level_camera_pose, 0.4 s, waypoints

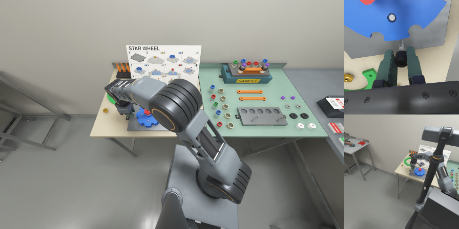R -233 566 339, 0 100 0, 0 0 -100, 19. Base. Head 12 60. Camera 638, 0 87 50, 100 0 0
R442641335500600500500500400019 B500500500 E500500

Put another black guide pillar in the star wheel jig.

R442649335500600500500500400000
